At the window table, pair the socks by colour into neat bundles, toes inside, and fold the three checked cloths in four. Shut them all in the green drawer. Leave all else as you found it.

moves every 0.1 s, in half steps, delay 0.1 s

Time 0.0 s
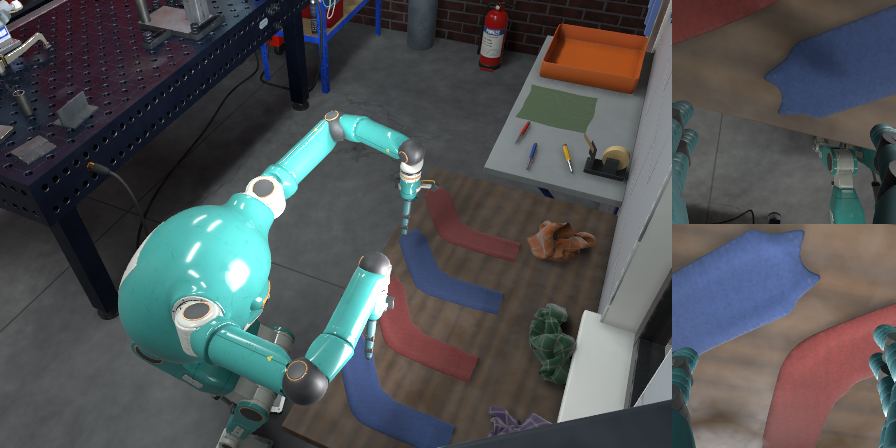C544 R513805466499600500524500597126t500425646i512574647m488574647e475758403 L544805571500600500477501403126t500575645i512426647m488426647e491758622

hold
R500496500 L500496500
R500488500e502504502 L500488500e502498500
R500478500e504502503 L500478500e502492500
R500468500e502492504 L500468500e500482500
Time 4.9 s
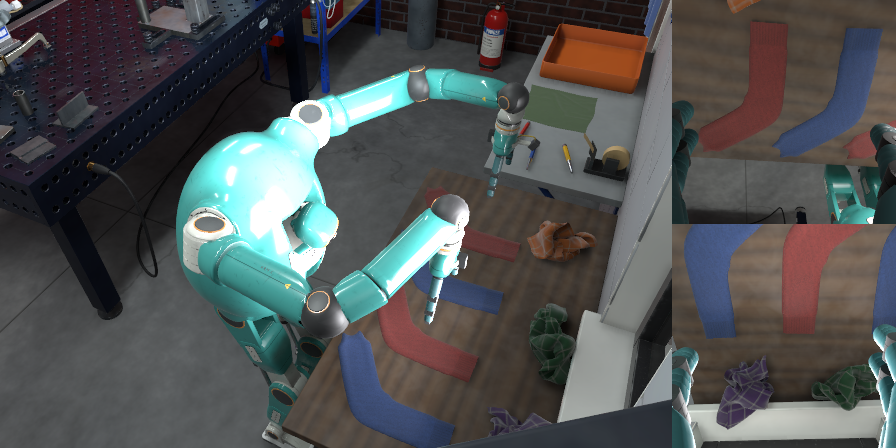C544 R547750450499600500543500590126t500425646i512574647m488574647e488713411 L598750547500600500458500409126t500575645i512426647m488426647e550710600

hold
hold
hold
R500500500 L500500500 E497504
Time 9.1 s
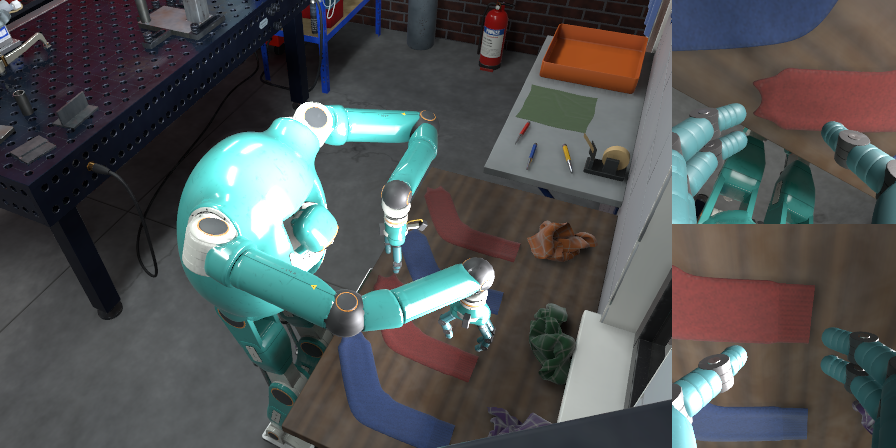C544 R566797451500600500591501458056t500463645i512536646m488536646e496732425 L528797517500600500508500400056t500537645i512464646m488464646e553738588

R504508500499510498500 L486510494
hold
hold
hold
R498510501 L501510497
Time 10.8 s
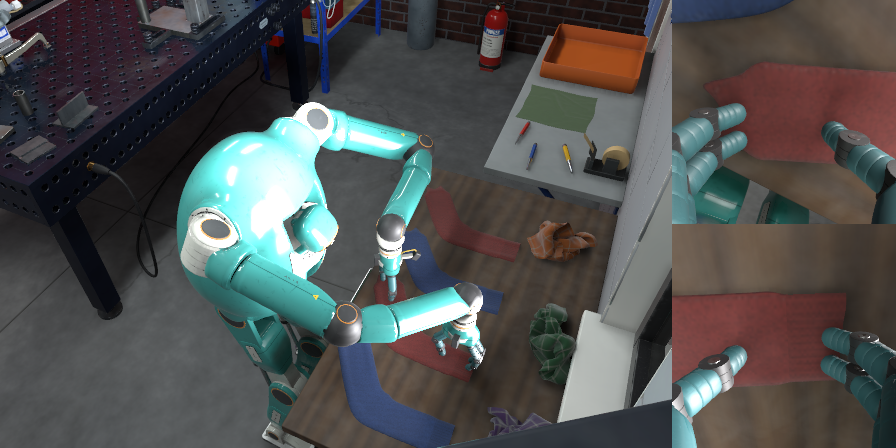C544 R563819452500600500588500453056t500463645i512536646m488536646e495744427 L525819511500600500510500400056t500537645i512464646m488464646e549753581

hold
hold
hold
R500504500 L500504500
R500508500 L500508500
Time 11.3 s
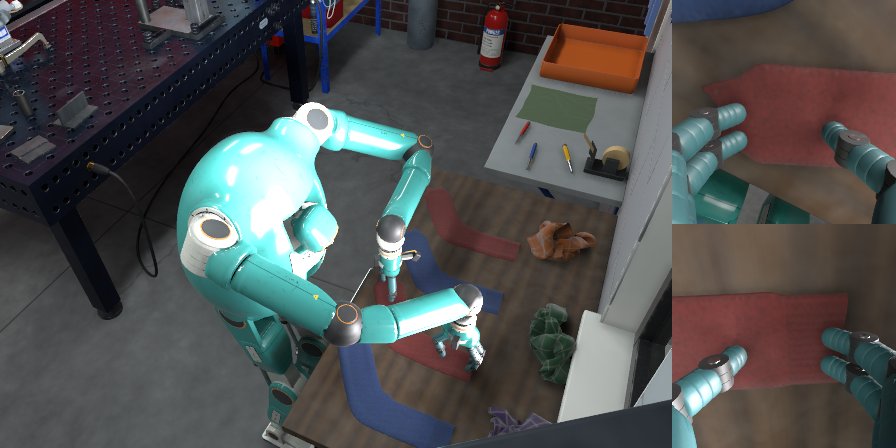C544 R563819452500600500588500453056t500463645i512536646m488536646e495745428 L525819511500600500510500400056t500537645i512464646m488464646e549753581

hold
R500502500
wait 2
R500502500 L500502500
R500504500 L500504500
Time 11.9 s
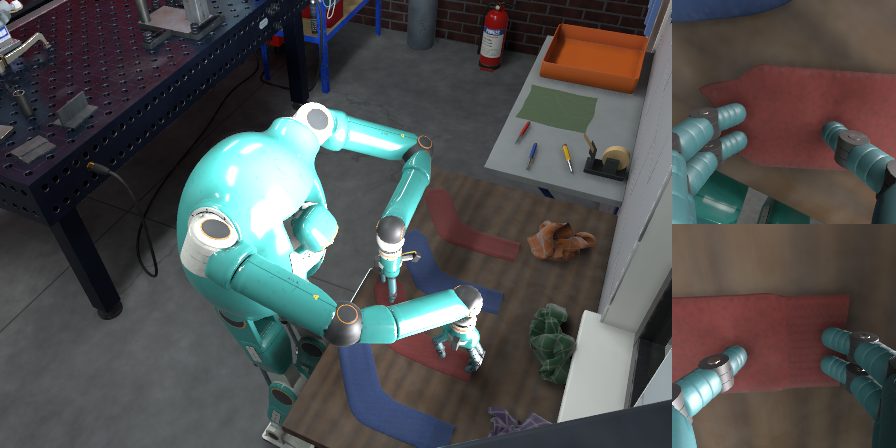C544 R563820452500600500588500453056t500463645i512536646m488536646e495745428 L525820511500600500510500400056t500537645i512464646m488464646e549753581

hold
L500504500
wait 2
Rt500503500i500498500m500498500 Lt500497500i500502500m500502500
Rt500510498i500493499m500493499 Lt500490498i500508499m500508499
Rt500516497i500488498m500488498 Lt500483497i500513498m500513498
Rt500515497i500488498m500488498 Lt500483496i500513498m500513498
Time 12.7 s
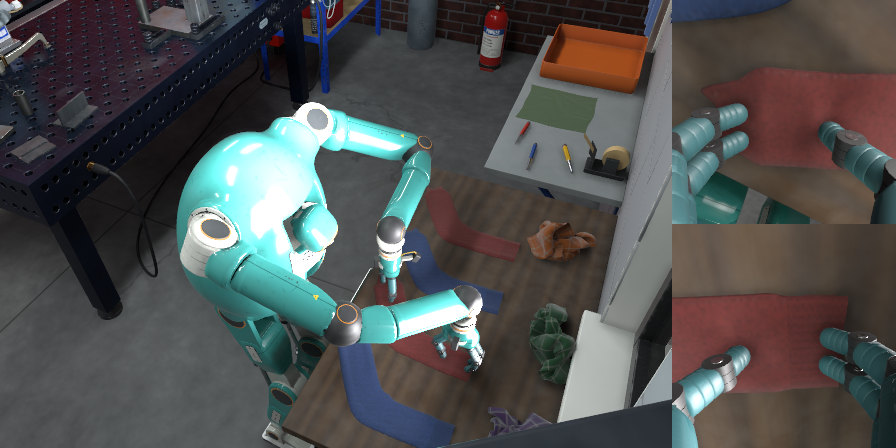C544 R563821452500600500588500453047t500468645i512533646m488533646e495746428 L525821511500600500510500400048t500532644i512467646m488467646e549754581

Rt500512498i500489499m500489499 Lt500487497i500511498m500511498
Rt500505500i500494500m500494500 Lt500494500i500506500m500506500
Rt500501501i500498501m500498501 Lt500499501
Rt500495502i500503501m500503501 Lt500506503i500497502m500497502
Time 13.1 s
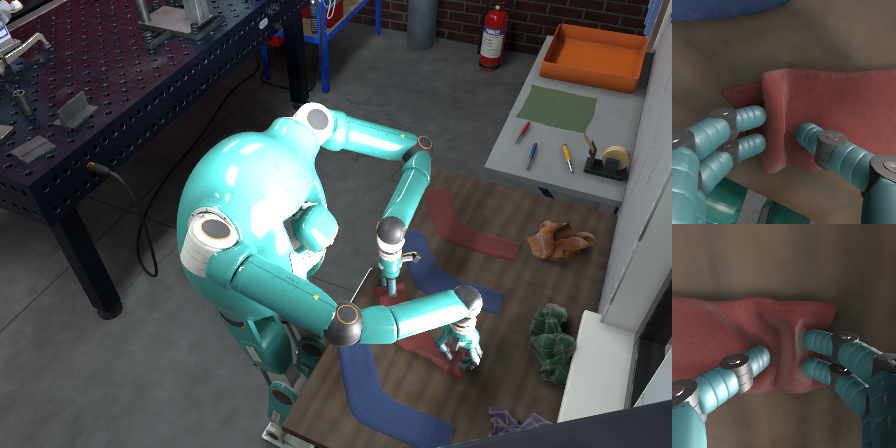C544 R563821452500600500588500453023t500481643i512521645m488521645e495746428 L526821511500600500510500400021t500518642i512479644m488479644e549754581

Rt500490503i500507502m500507502 Lt500511503i500492502m500492502
Rt500490502i500508501m500508501 Lt500512503i500491502m500491502
Rt500492501i500506501m500506501 Lt500511502i500491502m500491502
Rt500494501i500504501m500505501 Lt500509501i500493501m500493501
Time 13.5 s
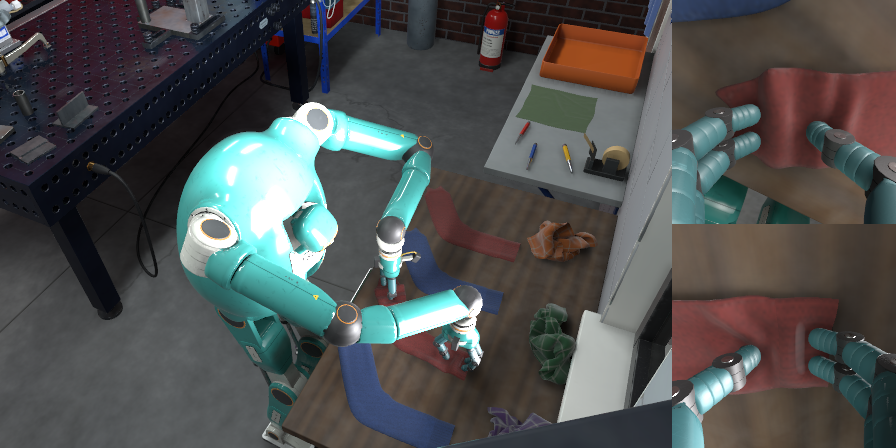C544 R563821452500600500588500453038t500473645i512527646m488527646e494745428 L525820511500600500510500400036t500527645i512474646m488474646e549754581

Rt500495501i500503501
Li500496501m500495501
Rt500502500i500498500m500498500 Lt500497500i500502500m500502500
Rt500508498i500494499m500494499 Lt500488497i500509498m500509498
Rt500514497i500490498m500490498 Lt500479494i500516496m500516496
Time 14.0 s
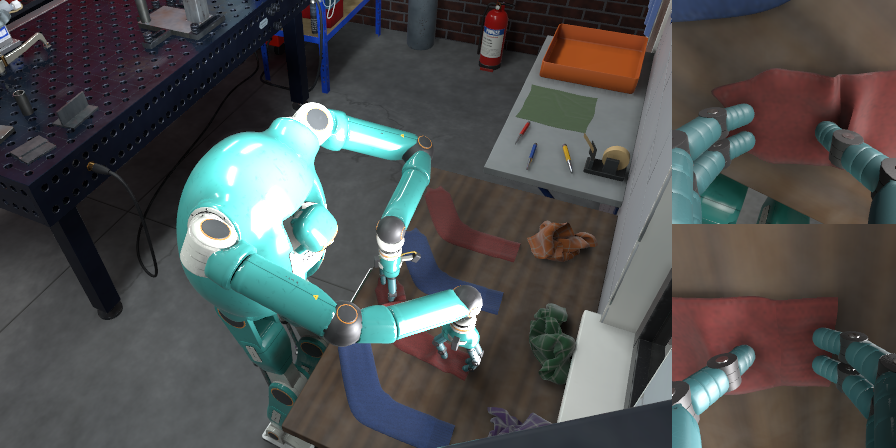C544 R563821452500600500588500453043t500469646i512529647m488529647e495745428 L525820511500600500510500400045t500532645i512470647m488471647e549754581

Rt500513497i500490498m500490498 Lt500478492i500518495m500517495
Rt500512497i500490498m500490498 Lt500485495i500513497m500513497
Rt500505499i500494499m500494499 Lt500495500i500506500m500506500
Ri500497500m500497500 Lt500501502i500501501m500501501
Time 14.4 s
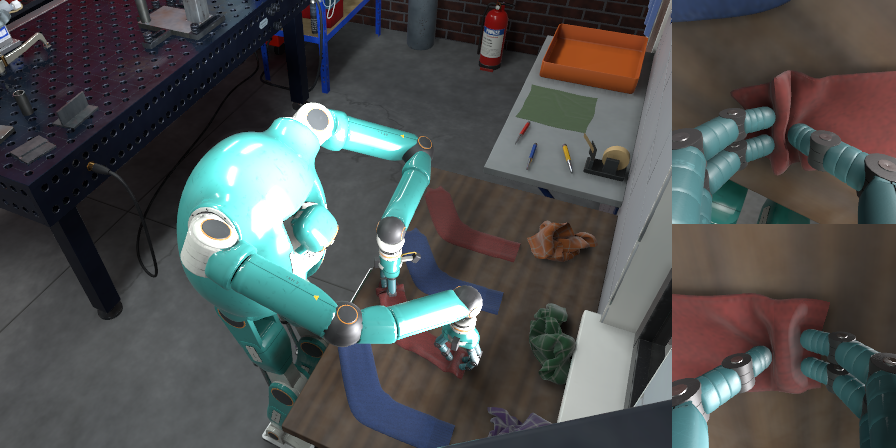C544 R563821452500600500588500453018t500484643i512519645m488519645e495746428 L526821511500600500510500400006t500510639i512487642m488487642e549754581

Rt500496502i500502501m500502501 Lt500508505i500495503m500495503
Rt500492503i500506502m500506502 Lt500513505i500490503m500490503
Rt500491503i500507502m500507502 Lt500513504i500489503m500489503
Lt500510503i500491502m500491502
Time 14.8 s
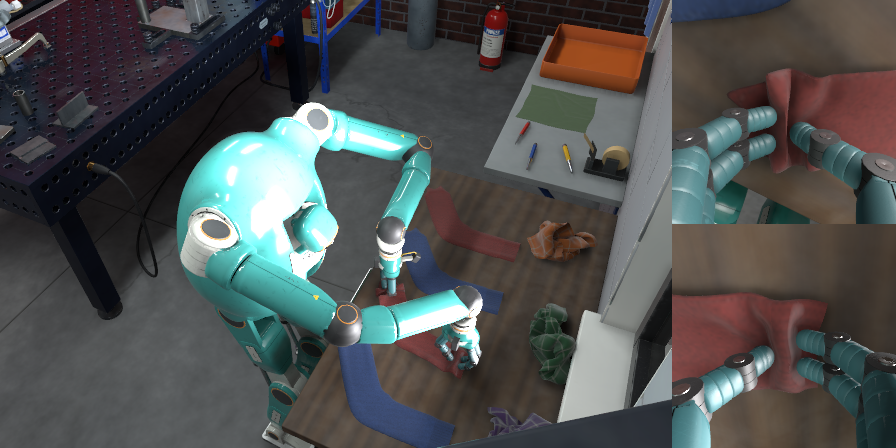C544 R563821452500600500588500453018t500483644i512518645m488518645e494746428 L526821511500600500510500400013t500515643i512485645m488485645e549754581

Rt500496501 Lt500507502i500493502m500493502
Rt500502500i500499500m500499500 Lt500502501i500498501m500497501
Rt500506498i500495499m500496499 L500504500t500496499i500503499m500503499
Rt500510497i500492498m500492498 Lt500490497i500508498m500508498
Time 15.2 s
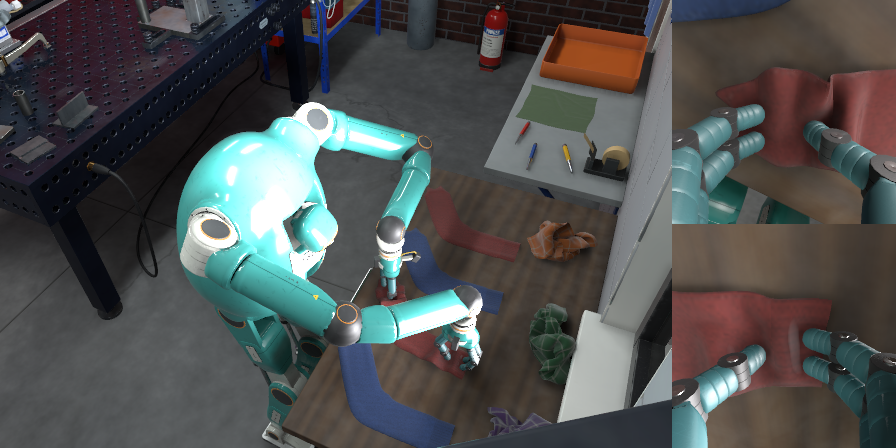C544 R563821452500600500588500453026t500478645i512522646m488522646e494745428 L525820511500600500510500400028t500523645i512478646m488478646e549754581

Rt500510497i500492498m500492498 Lt500487496i500511497m500511497
Rt500508497i500493498m500493498 Lt500487495i500511497m500511497
Rt500507498i500494499m500494499 Lt500488495i500511497m500511497
Rt500506499i500494499m500494499 Lt500492498
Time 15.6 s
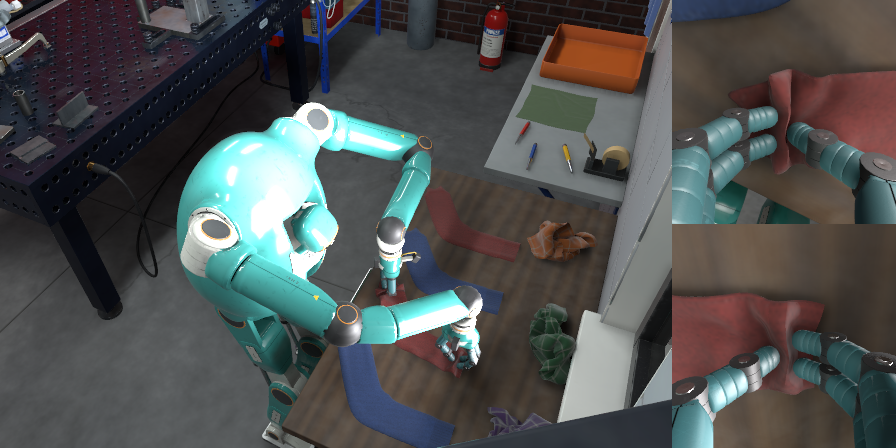C544 R563821452500600500588500453007t500489642i512513644m488513644e495746428 L526821511500600500510500400004t500509641i512489643m488489643e549754581

Lt500497500i500504500m500504500
Rt500505499i500495499m500495499 Lt500497500i500504500m500503500
Ri500496499m500496499
Rt500505498i500495499m500495499 Lt500495499i500505499m500505499
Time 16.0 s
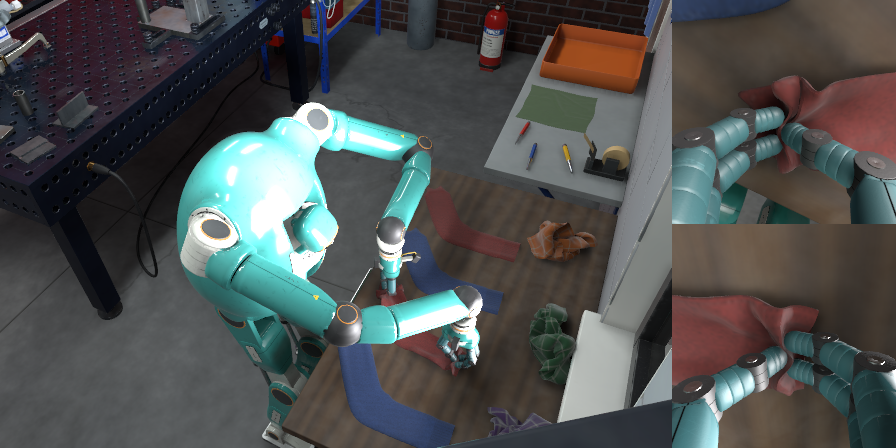C544 R563821452500600500588500453000t500494641i512508643m488508643e494746428 L525821511500600500510500400000t500507641i512492644m488492644e549754581

Rt500506498i500495499m500495499 Lt500493498i500506498m500506498
Rt500508497i500493498m500493498 Lt500491496i500508497m500508497
Rt500514493i500489495m500489495 Lt500487493i500512495m500512495
Rt500514493i500488495m500488495 Lt500486493
Rt500515492m500487494 Lt500485493i500512495m500513495
Ri500488494 Lt500485492i500512494
Ri500487494 Lt500485492i500513494m500514494
Lt500484491
hold
hold
Rt500515492
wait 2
R498496501m500486494 L501496497
R495492503 L501492493
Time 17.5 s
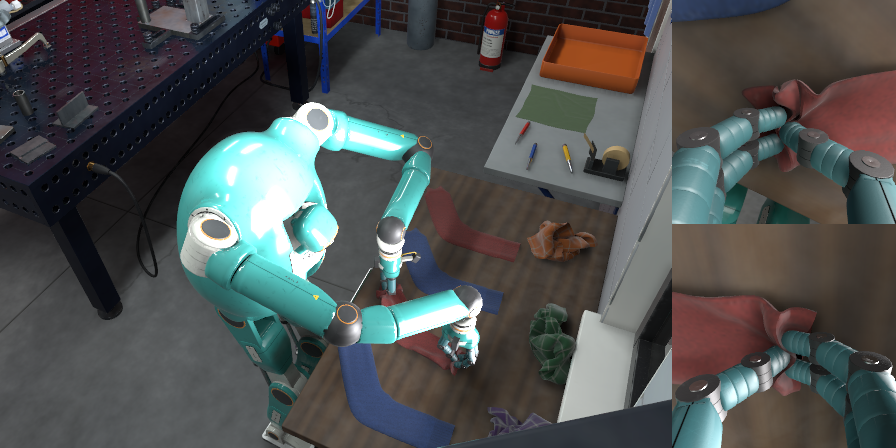C544 R563821452500600500588500453000t500496642i512506644m488507644e495746428 L525821511500600500510500400000t500506642i512494644m488493645e549754581

R491486504 L501486488i500514494
R489482505e497486484 L501482488
R489478505e498484483 L501478488
R488476508t500516491 L501474488m500514493
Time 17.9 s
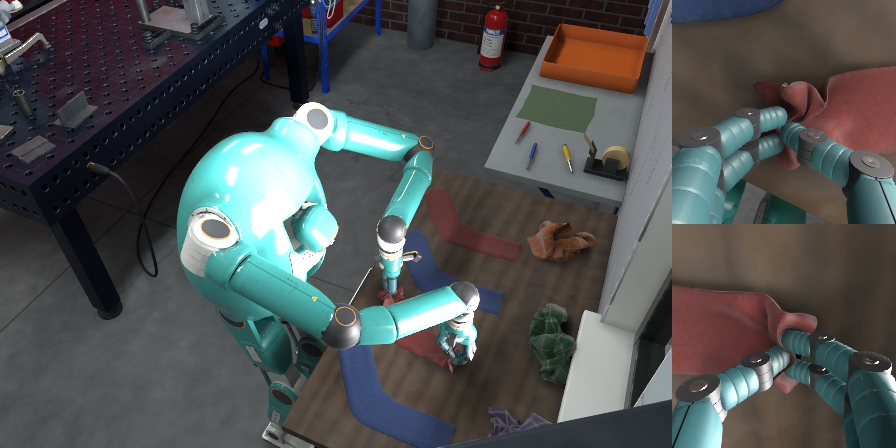C544 R561817453500600500588500453000t500495642i512506644m488507644e494744425 L526817509500600500510500400000t500506642i512494645m488493645e550753579

R492468506 L499468489
R495458503 L500460491
R495458503i500486494 L502458495e511472490
R493458504501500502500 L502456495
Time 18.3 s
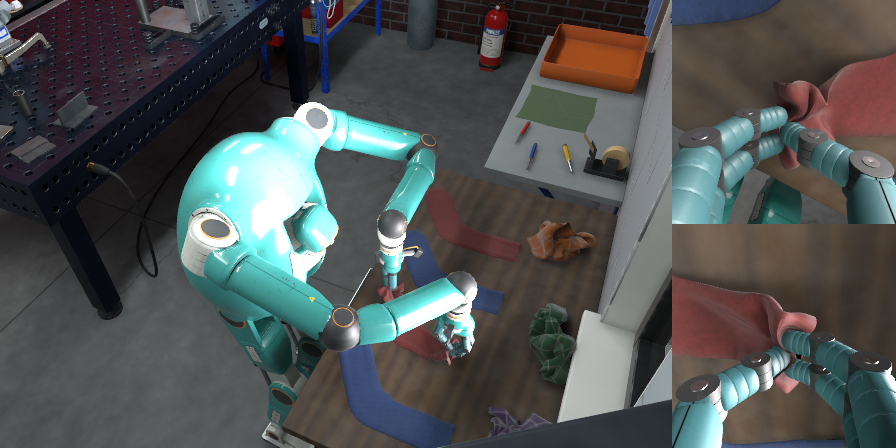C544 R560810454501600500588499453000t500496642i512506644m488507644e493741422 L526810507500600500510500400000t500506642i512494645m488493645e551750577

R494456505 L499456494
R495456503 L499456494
R495456503m500486494 L501456493
R493458504 L502460495
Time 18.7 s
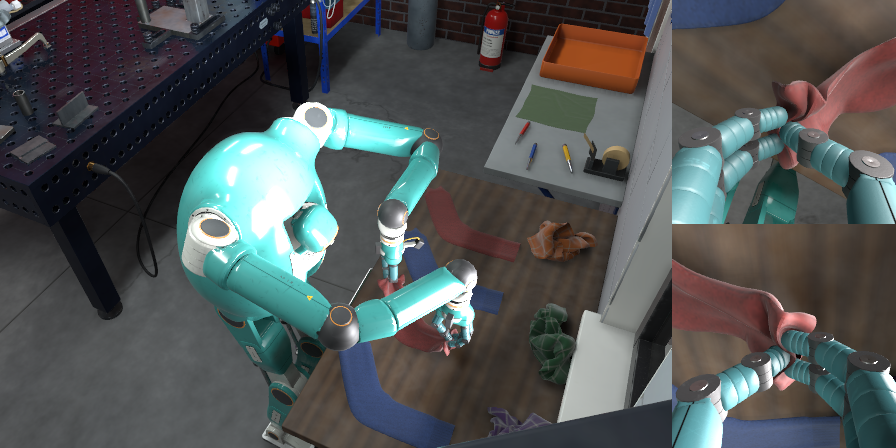C544 R558800455500600500588500453000t500495642i512506645m488507644e493736420 L526800506500600500510500400000t500506642i512494645m488493645e553744575

R495466503 L500466496
R496478502 L499476498
R498488501i500486493m500486493 L499488498
hold
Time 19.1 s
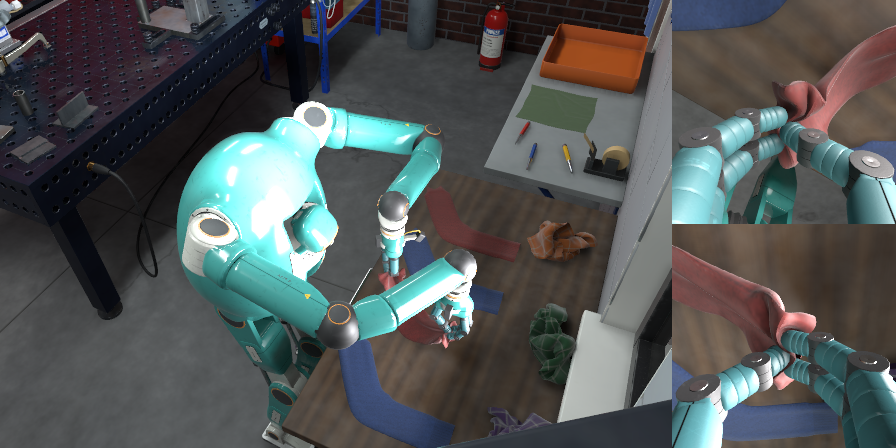C544 R557794456500600500588500453000t500495642i512506645m488506645e493733418 L526794505500600500510500400000t500506642i512494645m488493645e555740573

hold
hold
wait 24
R500490500 L500490500
R500478500 L500478500
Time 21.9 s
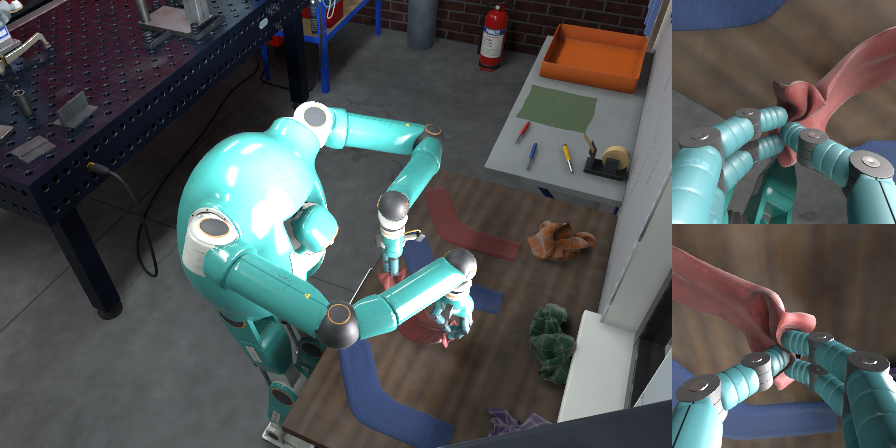C544 R557794456500600500588500453000t500495642i512506645m488506645e493732418 L526793505500600500510500400000t500506642i512494645m488493645e555740573

R500466500 L500466500
R500460500e501472497 L500460500
R500464500 L503466501
R500474500 L501474502
